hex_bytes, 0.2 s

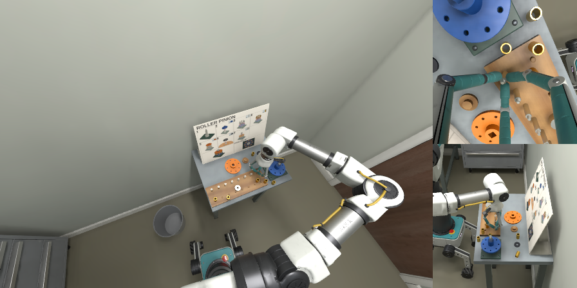R 232 878 346, 0 100 1, -63 1 -77, 7, tips 0 -12 198, 7 4 198, -8 5 198. Base. Camera 1723, 0 86 52, 100 0 0

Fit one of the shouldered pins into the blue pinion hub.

7FC7FE739800800800FFF8007F47FB8188128057E8806804800800800
